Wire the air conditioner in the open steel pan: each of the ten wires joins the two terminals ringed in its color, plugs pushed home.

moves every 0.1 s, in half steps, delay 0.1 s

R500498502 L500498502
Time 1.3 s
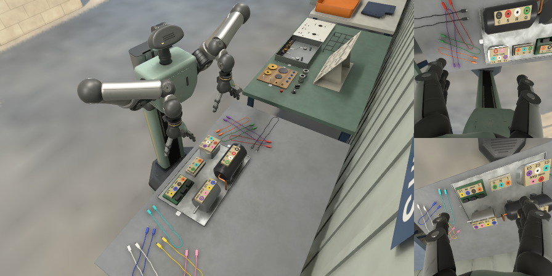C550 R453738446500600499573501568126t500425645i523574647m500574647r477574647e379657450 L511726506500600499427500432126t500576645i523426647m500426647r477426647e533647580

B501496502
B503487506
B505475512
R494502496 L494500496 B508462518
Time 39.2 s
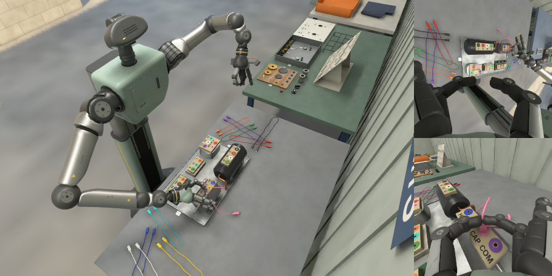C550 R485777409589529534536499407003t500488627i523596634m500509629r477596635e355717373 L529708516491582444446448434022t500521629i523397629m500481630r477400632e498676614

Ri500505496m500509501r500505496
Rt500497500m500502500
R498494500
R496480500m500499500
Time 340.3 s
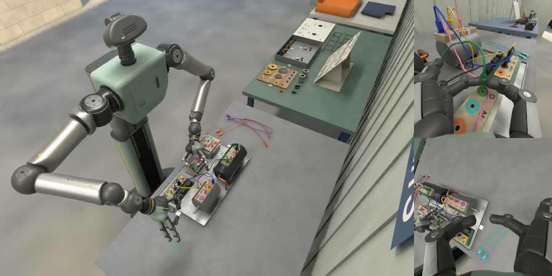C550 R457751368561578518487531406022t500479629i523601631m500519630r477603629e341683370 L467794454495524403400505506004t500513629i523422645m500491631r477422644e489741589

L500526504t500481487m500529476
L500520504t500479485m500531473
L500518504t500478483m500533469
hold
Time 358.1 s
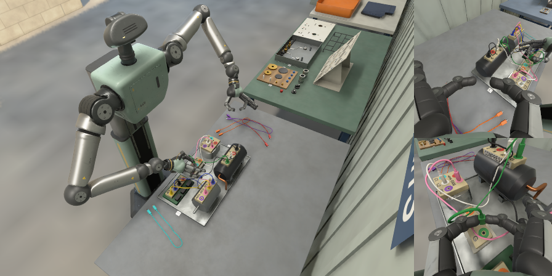C550 R469791458579549538544498410006t500486629i523578645m500510630r477578645e354736386 L530750515508552415400504493022t500521629i523398629m500481631r477397629e484664622

hold
R490504497498500500500t500519487i500501500m500472477r500501500
R484510493t500522484m500468472
R484518493t500522483m500468471r500499500
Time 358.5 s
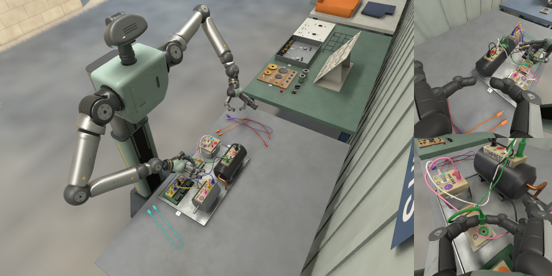C550 R468792458579549537544497410006t500486629i523579645m500510630r477579645e353735386 L530750515508552415400504493022t500521629i523398629m500481631r477397629e484664622

R490520495t500522483i500499500m500467471r500499500
R494516498500500502500t500523483m500467470
R496512500
R498510500
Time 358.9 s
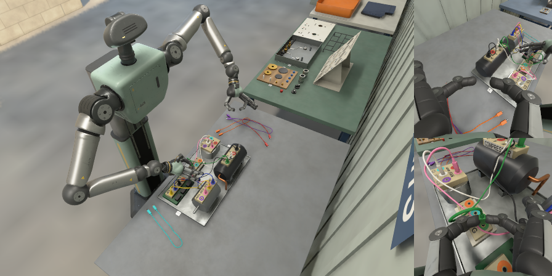C550 R466796457578550537544498410006t500487629i523577645m500510631r477579645e352736386 L530750515508552415400504493022t500521629i523398629m500481631r477397629e484664622

R498510500
R498512500
R496516498
R496514498
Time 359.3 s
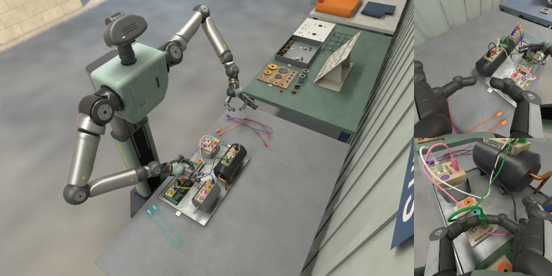C550 R467798457578550537544498410006t500487629i523577645m500510631r477579645e352737387 L530750515508552415400504493022t500521629i523398629m500481631r477397629e484664622

hold
R496510498
hold
Rt500522484m500467472r500499501
R496502498t500520486m500470476
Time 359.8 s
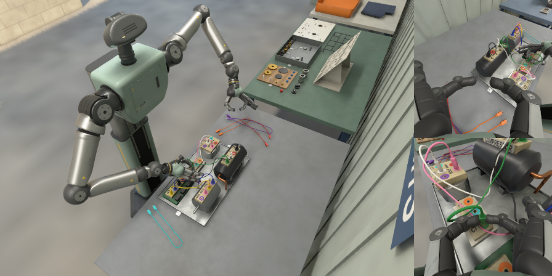C550 R467798457578550537544498410006t500487629i523577645m500511631r477579645e352737387 L530750515508552415400504493022t500521629i523398629m500481631r477397629e484664622

R496496500t500518487m500471478
R496496504t500517488m500473480
R494496508t500516489m500474481r500499500
Rm500475482
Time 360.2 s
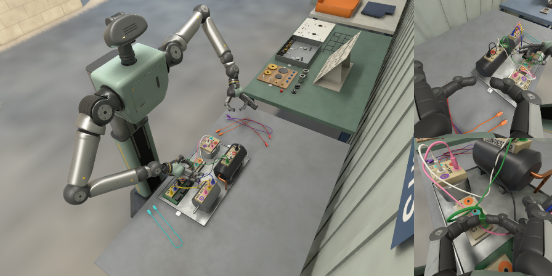C550 R466798457578551537544498410006t500487629i523577645m500510631r477578645e352737387 L530750515507552415400504493022t500521629i523398629m500481631r477397629e484664622

Rt500515490
R494498506m500475483
Rm500476483
Rt500517488i500501500m500473479r500501500
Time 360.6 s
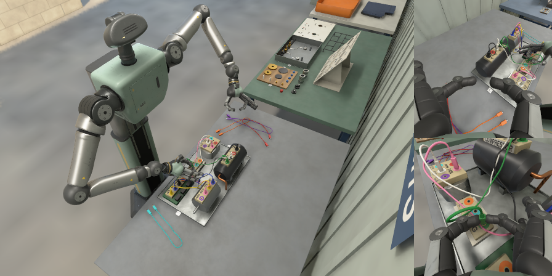C550 R466798457578550537544497410006t500487629i523577645m500511631r477578645e352737387 L530750515508552415400504493022t500521629i523398629m500481631r477397629e483664622

R498500502t500522483m500467470
R500504498t500522482m500466469
R498512496i500499500r500499500
R498520498t500523482e506504500
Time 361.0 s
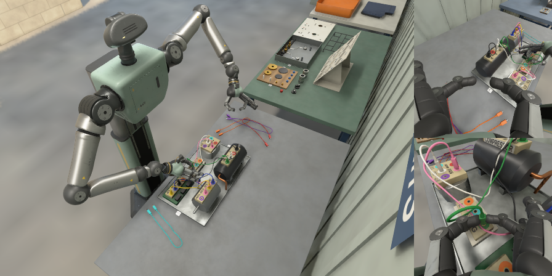C550 R466798457578550537544498410006t500487629i523579645m500511631r477579645e352737387 L530750515508552415400504493022t500521629i523398629m500481631r477397629e483664622

R496524498e506506502
R496526498e504506504
hold
hold
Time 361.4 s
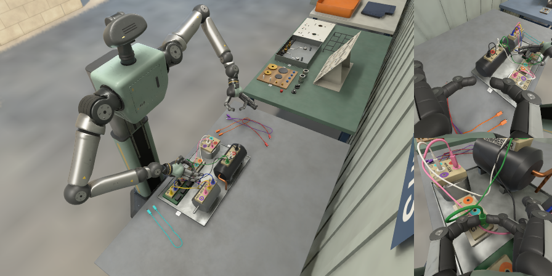C550 R466799457579549537544498410006t500487629i523577645m500511631r477578645e353737387 L530750515508552415400504493022t500521629i523398629m500481631r477397629e484664622

hold
hold
R496510498
R496502498t500522483
R498500498t500516488i500507497m500473479r500506497
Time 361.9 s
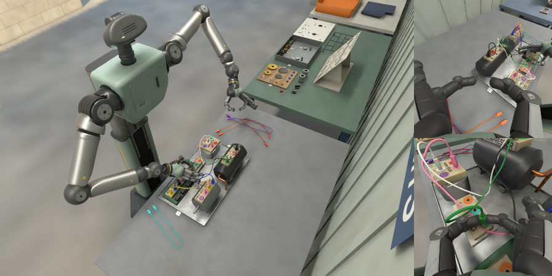C550 R466799457578550537544498410006t500487629i523577645m500511631r477578645e353737387 L530750515508552415400504493022t500521629i523398629m500481631r477397629e484664622

Rt500504496i500514493m500490493r500516491
Rt500495500i500518489m500505499r500518489
Rt500493500m500508499r500515490
Ri500512491m500509500r500515488
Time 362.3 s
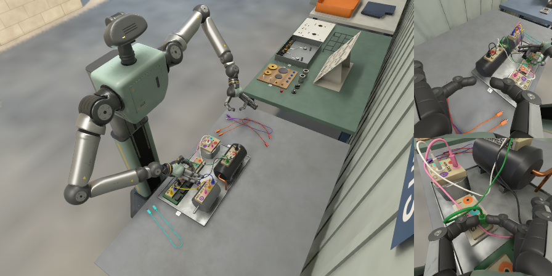C550 R466799457578550537544498410010t500485629i523592637m500512630r477593637e353737387 L530750515508552415400504493022t500521629i523398629m500481631r477397629e484664622

Rm500505500r500510492
Rt500499500m500501500r500508493
R496496498t500499500i500503497m500500501 L500500500500502498500
R496480498t500499500 L518512495501512488500
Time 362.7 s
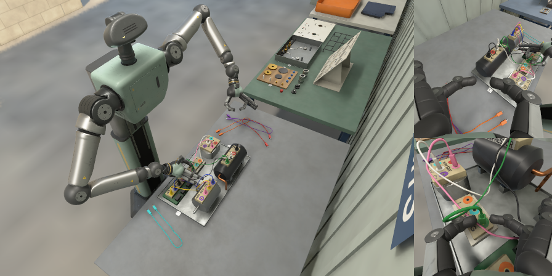C550 R466799457578550537544498410020t500480629i523601630m500518630r477605627e353737387 L530750515507552415400504494022t500521629i523398629m500481631r477397629e484664622

R492462496i500502499r500501499 L537524488505526474500
R479454489i500501500r500499500 L549530483508538463500
R465452482r500499501 L551530485508542459500
R449448477m500500499 L547526485508544457500
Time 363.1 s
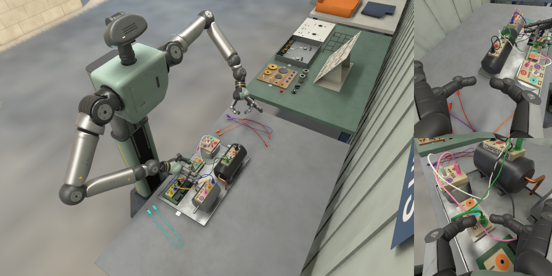C550 R462791455578551537544498410021t500480629i523603629m500519631r477602630e348730383 L540756512499555416406527519022t500521629i523398629m500481631r477397629e492675618

R438444475500500498500r500502498 L541524488509544455500
R434438472r500501499 L537522488509546455500
R438436467 L537522488509546455500
R452446463r500501499 L537522488510544457500
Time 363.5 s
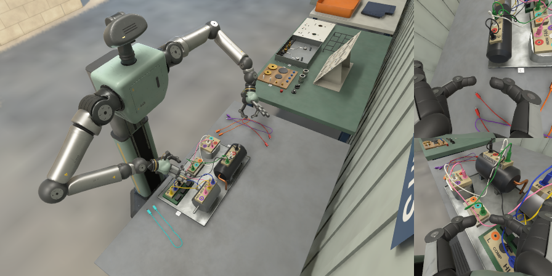C550 R449777449578550537544497410021t500480629i523603629m500518630r477602630e338712378 L549762510491562422431553550022t500521629i523398629m500481631r477397629e500687612

R467456456 L535520488510544457500
R478462437 L535520490509546455500
R485464417 L533520490509546455500
R486462397 L531522490509546455500
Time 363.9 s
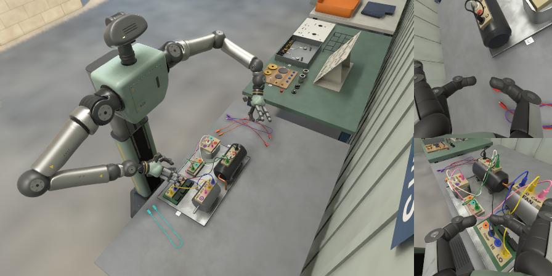C550 R445770438578550537544497410021t500480629i523602629m500518630r477601630e334698375 L556766508488569429465564568022t500521629i523398629m500481631r477397629e505694605

R485458383 L531524490507546455500
R485458381 L532524492507544455500
R485456379 L530526492509544455500
R485456381 L528530492509546455500
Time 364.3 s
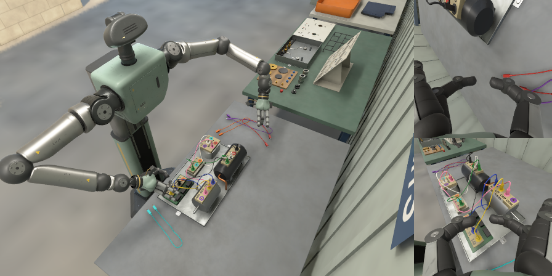C550 R442761413578550537544498410021t500480629i523602629m500518630r477601630e329676376 L564772506490577437511563577022t500521629i523398629m500481631r477397629e512699597

R485458385500498498500e483460517 L528532492509546455500
R486464399 L526536493507544455500
R487470415 L524540495507544455500
R490476432 L520546497509546455500
